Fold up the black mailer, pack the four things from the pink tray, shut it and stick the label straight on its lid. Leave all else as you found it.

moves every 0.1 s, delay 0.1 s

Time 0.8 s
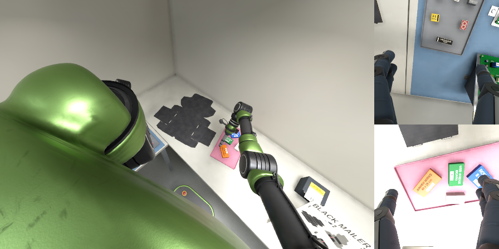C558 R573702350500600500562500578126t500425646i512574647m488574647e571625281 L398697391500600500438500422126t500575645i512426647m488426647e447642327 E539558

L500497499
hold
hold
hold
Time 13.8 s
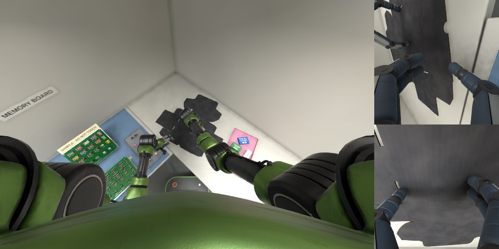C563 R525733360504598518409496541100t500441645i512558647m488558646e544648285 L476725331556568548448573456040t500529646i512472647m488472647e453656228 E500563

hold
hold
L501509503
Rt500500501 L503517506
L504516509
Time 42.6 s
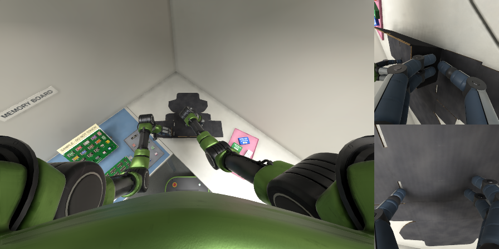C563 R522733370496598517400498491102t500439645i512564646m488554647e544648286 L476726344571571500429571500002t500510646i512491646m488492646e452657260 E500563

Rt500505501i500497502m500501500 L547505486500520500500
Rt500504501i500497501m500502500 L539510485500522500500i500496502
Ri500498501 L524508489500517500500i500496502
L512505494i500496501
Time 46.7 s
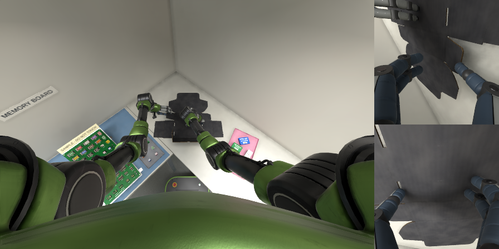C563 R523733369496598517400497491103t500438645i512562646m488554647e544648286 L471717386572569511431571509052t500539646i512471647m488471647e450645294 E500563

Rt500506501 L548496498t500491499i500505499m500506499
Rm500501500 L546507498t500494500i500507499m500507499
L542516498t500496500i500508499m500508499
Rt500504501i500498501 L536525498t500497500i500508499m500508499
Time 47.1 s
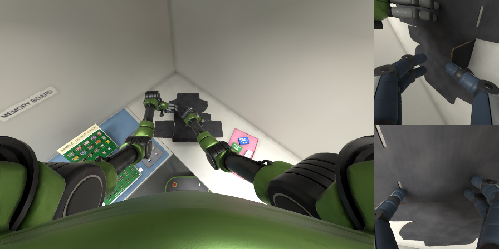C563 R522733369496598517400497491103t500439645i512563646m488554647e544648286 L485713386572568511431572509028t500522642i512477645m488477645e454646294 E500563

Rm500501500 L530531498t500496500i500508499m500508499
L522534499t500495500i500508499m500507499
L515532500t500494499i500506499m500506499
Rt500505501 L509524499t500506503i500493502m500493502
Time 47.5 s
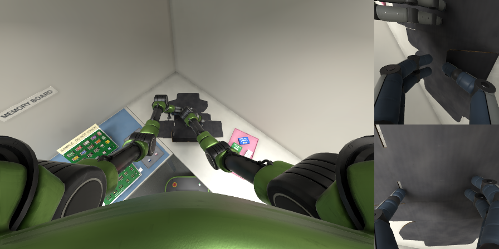C563 R522733369496598517400497491103t500439645i512563646m488555647e544648286 L495721386573568510432572509015t500517642i512485644m488485645e458643297 E500563

Ri500497501m500499500 L505513499t500509505
Rt500506501 Lt500511505
Lt500508503
Lt500509503
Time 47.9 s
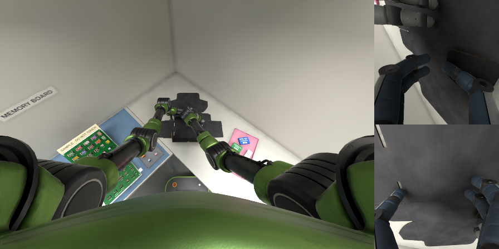C563 R522733369496598517400497491103t500439645i512563646m488555647e544648286 L498728386573567510432573509020t500518645i512481646m488481646e460640301 E500563

hold
Rt500505501i500498501m500501500 L498499499t500510502
L489487500
L479475500t500511502
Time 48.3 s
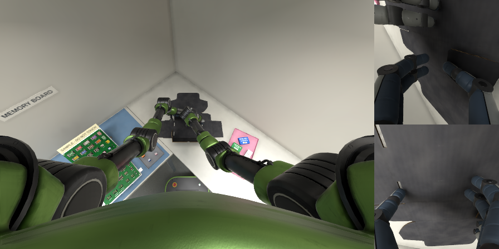C563 R522733370496598517400497491103t500439645i512563646m488555647e544648286 L498728386573567511432573509023t500520645i512480646m488480646e460640301 E500563

L467469501500501500500
Ri500497501 L461472499t500503501
Rt500505501 L455481497t500498499
Rm500499500 L452490494t500495498i500499500m500498500
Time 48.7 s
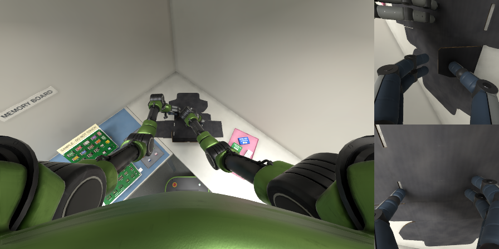C563 R522733369496598517400497491103t500439645i512563646m488555647e544648286 L487719386573568510432572509033t500529647i512479646m488480646e456644296 E500563

Rt500506501 L447497488498500499500t500494498
L444501482495500499500t500497499i500497500m500497500
L441504475494500499500
Rt500505501 L440506469493500499500t500502500i500497500m500497500
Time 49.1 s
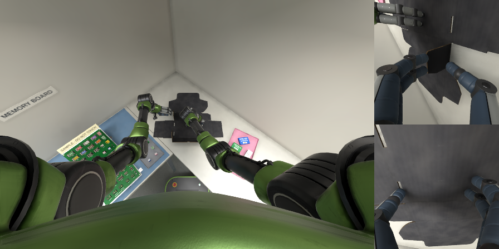C563 R522733369496598517400497491103t500439645i512563646m488554647e544648286 L469717382574567508432573507029t500524645i512478646m488478646e449646293 E500563

Rm500501500 L443509462493500500500
L448511458494500500500t500504500i500496500m500496500
Rt500504501i500498501 L454516458495500501500
L462521462496500502500t500503500i500497500m500497500
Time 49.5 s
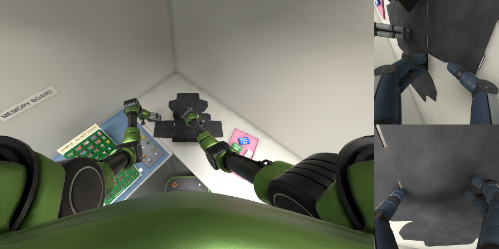C563 R522733369496598517400497491103t500439645i512563646m488555647e544648286 L450721369574567503433574501035t500527646i512475646m488474646e443648287 E500563

Rt500505501i500497501 L477524474
Rm500499500 L493523487
Rt500506501 L504516495499501500500i500499500
L509508499
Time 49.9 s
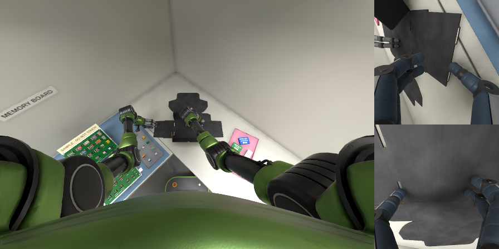C563 R522733369496598517400497491103t500439645i512563646m488555647e544648286 L442728361573568501432573499039t500529646i512473646m488472646e441650283 E500563

L511502500
L512501499
Rt500505501
Ri500498501m500501500 L507500499
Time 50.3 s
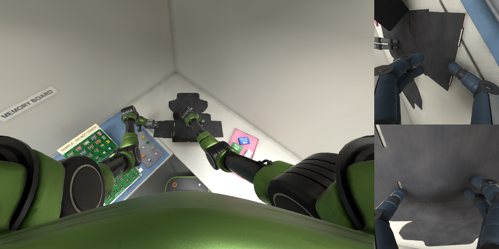C563 R523733370496598517400497491103t500439645i512563646m488554647e544648286 L445729361573568501432573500040t500529645i512472646m488472646e441650283 E500563

Rt500505501 L506495499
Rt500505501 L506489499t500500501
L507482499
Ri500498501 L509477499
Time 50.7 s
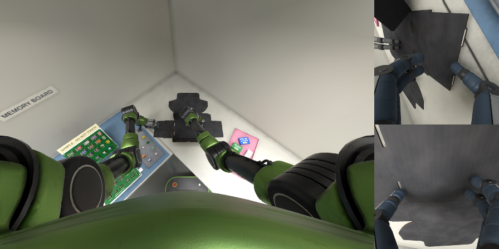C563 R523733369496598517400497491103t500438645i512563646m488555647e544648286 L446728361573569500431573500043t500533646i512472646m488472646e442651282 E500563

Rt500506501 L514472499t500494499
Rm500499500 L520471499t500497499
L526471499500500496500t500491498i500504499m500504499
L530472499500500493500t500490498i500505499m500505499
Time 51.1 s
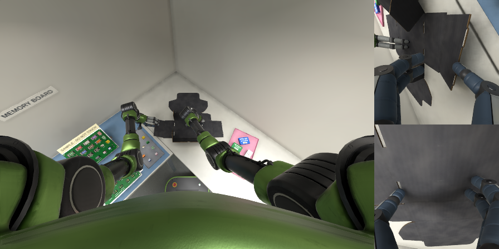C563 R523733369495598517400497491104t500438645i512563646m488555647e545648286 L448719361572569501431572499046t500535646i512472646m488472646e444652279 E500563

L532473499500500493500t500489498i500505499m500505499
L533473499t500492498i500505499m500505499
Rt500505501m500501500 L533472500t500493498i500506499m500506499
Rt500504501 L538475500t500493499i500506499m500506499
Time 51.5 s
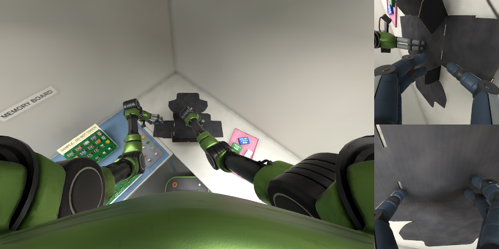C563 R522733369496598517400497491103t500439645i512564646m488554647e544648286 L459709361576565501435576499029t500524644i512478645m488478645e446653276 E500563

Ri500498501 L543481499t500500502i500501501m500501501
Rt500503501m500501500 L544487499t500501503i500499502m500499502
Rt500504501 L531492500t500500501i500501501m500501501
Ri500498501 L516496500t500490497i500508498m500508498
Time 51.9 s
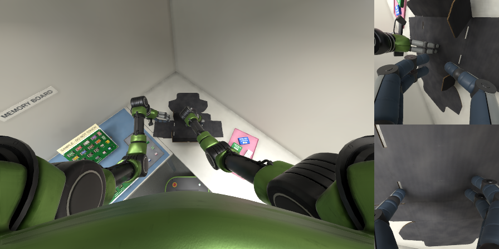C563 R522733369496598517400497491103t500439645i512563646m488555647e544648286 L473702361576565501435576499025t500522645i512480646m488480646e450654275 E500563

Rt500505501i500497501m500499500 Lt500497500i500502500m500502500
Rt500506501i500496501 Lt500502501i500498501m500497501
hold
Lt500503501m500497501
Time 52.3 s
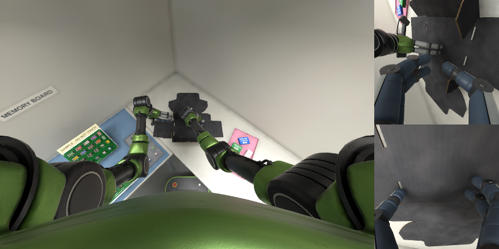C563 R522733369496598517400497491103t500439645i512563646m488555647e544648286 L475702361576564501436576499020t500519645i512482646m488482646e451654274 E500563

L488499499t500503500i500497500m500497500
Ri500497501 L468499498t500501500i500499500m500499500
Rt500505501 L455504498t500504500i500496500m500496500
Ri500497501 L454512498t500501500i500499500m500499500
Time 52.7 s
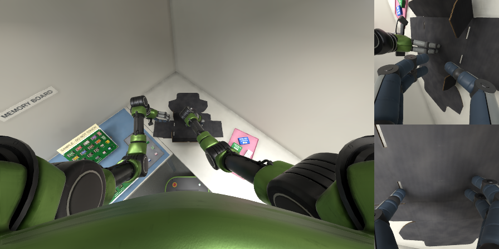C563 R522733369496598517400497491103t500439645i512564646m488555647e543648286 L469702361577564501436577499026t500522645i512479647m488479647e450654275 E500563

Rt500504501m500501500 L459522499t500505500i500495500m500495500
Ri500498501 L464530499t500501500i500499500m500499500
L464536499500500502500t500504500i500496500m500496500
Ri500498501 L462540499500500503500t500501500i500499500m500499500
